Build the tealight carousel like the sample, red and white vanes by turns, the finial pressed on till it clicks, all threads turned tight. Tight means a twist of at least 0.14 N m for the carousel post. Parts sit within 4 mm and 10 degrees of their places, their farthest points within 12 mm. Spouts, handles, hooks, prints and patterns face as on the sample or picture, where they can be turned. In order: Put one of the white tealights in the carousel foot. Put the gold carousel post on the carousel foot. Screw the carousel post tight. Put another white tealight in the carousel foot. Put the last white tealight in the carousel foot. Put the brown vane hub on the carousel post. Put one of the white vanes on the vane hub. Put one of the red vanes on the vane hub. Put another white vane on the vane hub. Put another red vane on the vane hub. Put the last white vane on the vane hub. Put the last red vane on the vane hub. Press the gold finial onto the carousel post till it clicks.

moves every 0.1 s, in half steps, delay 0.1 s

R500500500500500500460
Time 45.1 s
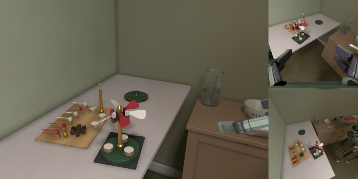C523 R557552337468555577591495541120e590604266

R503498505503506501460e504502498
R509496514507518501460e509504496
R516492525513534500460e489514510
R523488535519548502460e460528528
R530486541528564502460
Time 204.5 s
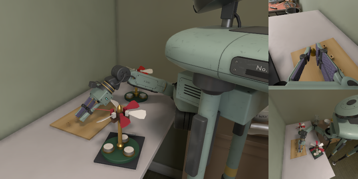C523 R449608436431558456443493582015e569612486

R499504503501500497500
hold
R501500502
hold
hold
Re501492502
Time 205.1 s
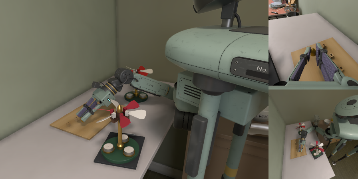C523 R449608436431558457443493582015e569611486

Re517458508
Re527420511
Re531402510
R500500500e529394504
hold
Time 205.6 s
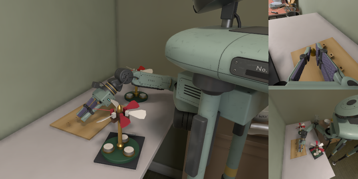C523 R449609436432559457443493582015e575592488

Re522402494
Re519382489
Re513392485
Re503414483
Re502418481
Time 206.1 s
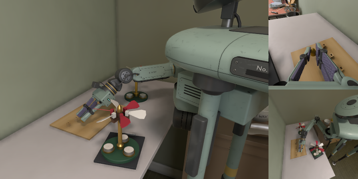C523 R449609436432559457443493582015e578568485

Re500426480
Re494430478
Re494438478
Re494452483
hold
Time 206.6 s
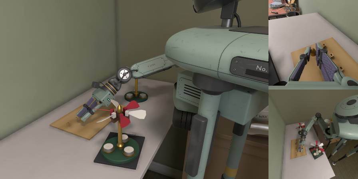C523 R449609436432559457443493582015e576551480

hold
hold
R508512507
R516524515
R517530517
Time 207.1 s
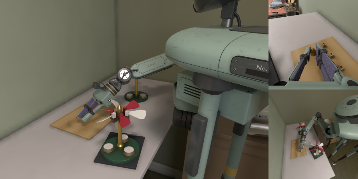C523 R450611438432559457443493582015e578553480

R511528510
R504518505500500500500
R501508502
hold
hold
R500504500
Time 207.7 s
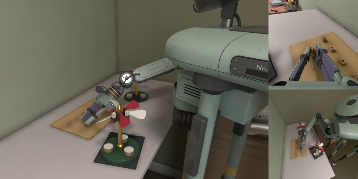C523 R452615439432558456442493582015e579555481

R500508500
R500508500
hold
hold
R500504500
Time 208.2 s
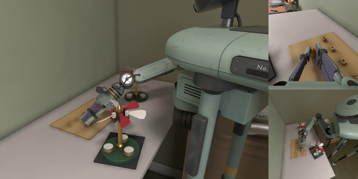C523 R452615439431558456443493582015e579556481

R500502500
R500500500
hold
hold
R500500500500500500513
hold
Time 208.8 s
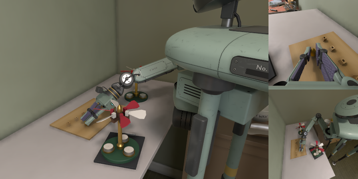C523 R452615439432558456442493582015e579556481

hold
hold
hold
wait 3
R505494502
R511484506
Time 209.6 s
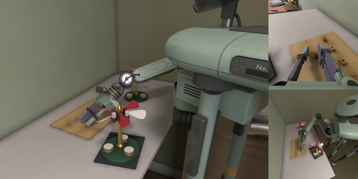C523 R452615439431558456442493582029e580556481

R519470511e529496486
R526458517e538496482
R523464516
R512482507
R503496501
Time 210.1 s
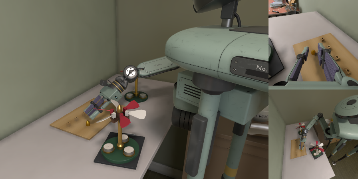C523 R457607442431558457443493582029e587555477

hold
hold
R500496500
R498492501502500499500
R495480498512494492500e481476498
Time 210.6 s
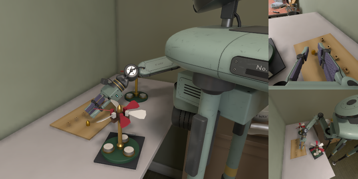C523 R457606442432559457442493581029e587555477

R493474494522490485500e467466500
R494480496519492489500e471474500
Re488490499
R500500500502500499500
hold
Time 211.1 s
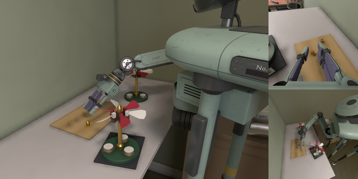C523 R456603442438568461438489578029e582549477

hold
R494498496525486482500e449482509
R485496492550470461500e391466518
R478500490561462451500e350470519
R481506491555464452500e344488516
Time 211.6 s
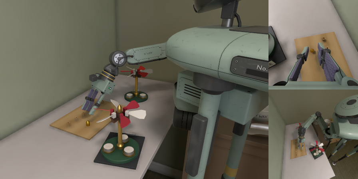C523 R453603440461588473423484562029e565545480

R488506497536476468500e393498508
Re454498502
hold
hold
R499512498518482476500e431518504
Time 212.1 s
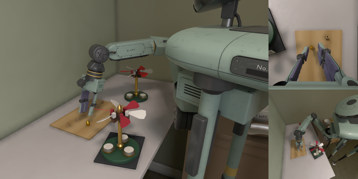C523 R452603440476596484415487551029e551544481

R497522499533468458500e371536503
R494528496530474464500e388538502
R497526499514488482500e446528503
R503514501e482518504
hold
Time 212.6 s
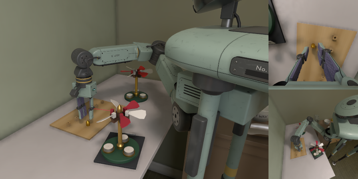C523 R452609440500600499406500535029e531552482

R499502498
hold
hold
hold
R500518500e495524509
R500534500e490548516
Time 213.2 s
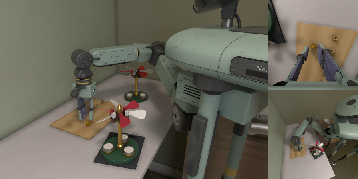C523 R451609440500600499406500535029e531554483

R500538500e491544513
R500528500e497524508
R500516500
hold
hold
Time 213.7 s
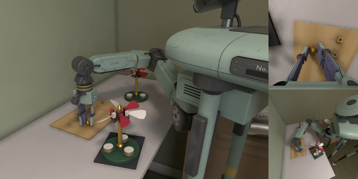C523 R451616440500600499406500535029e530560485

hold
R500500500500500500471
R500500500
hold
hold
hold
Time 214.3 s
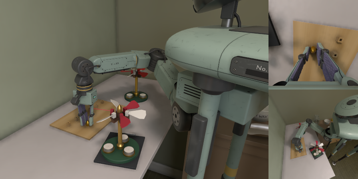C523 R451616440500600499406500535016e530560485

hold
hold
hold
R500498500
R500488500
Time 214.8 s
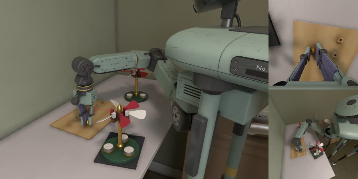C523 R451616440500600499406500535014e530560485

R501474502500502500500
R505448511500508500500
R512428525500516500500
R526422550500538500500
R537424575500560500500
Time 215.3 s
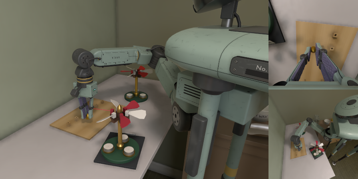C523 R454603445499600499412500547014e535554483

R548434592500574500500
R548444599502576499500
R548452599501574497500
R552452602501576497500e558494497
R553452599500576500500e552502498
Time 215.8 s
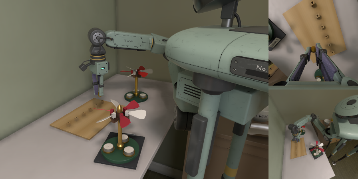C523 R466589467500600499455500589014e554546482

R553454599500576500500
R556454602502576499500
R560456600502576499500
R564458598502576499500
R568464594502574499500
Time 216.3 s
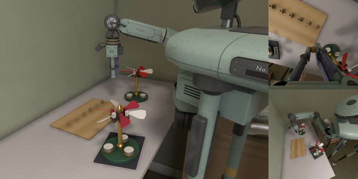C523 R481577493499600499522501597014e567542477

R576468591502576499500e537488485
R582476585502574499500e536508496
R582492566500556500500
R576508548499538498500
R552520526501520497500
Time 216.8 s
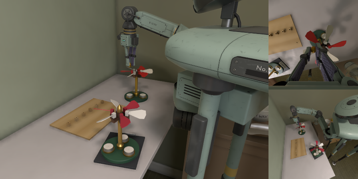C523 R501571514499600500574501568014e577542475

R526524512
R506516504
R501506502
R500500500
hold
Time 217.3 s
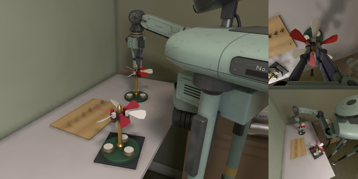C523 R506575517500600500577499563014e580543474

hold
R500504500
R500506500499500503500
R501508502
R500508500
R498510501
R500510500
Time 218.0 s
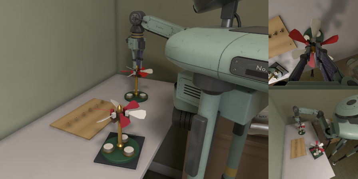C523 R506576517499600500577501563014e581545475

R500508500
R500508500
R500510500
R500512500
R499516503
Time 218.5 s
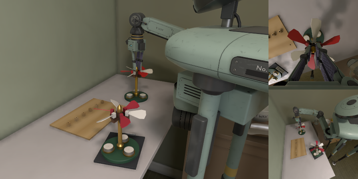C523 R506578517499600500577501563014e582545475

R499520503
R499524503
R499530503
R500534504
R499504503500500500500
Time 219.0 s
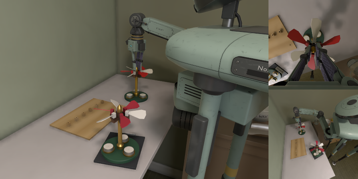C523 R506578517499600501577500563014e582545475

hold
hold
R499504503500500500500
hold
hold
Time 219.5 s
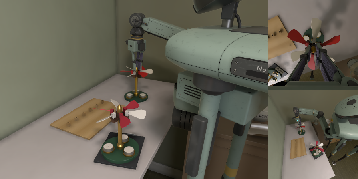C523 R506578517499600501577500563014e582545475

R500502500
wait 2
R499502503499500498514
hold
R500502500500500500500
hold
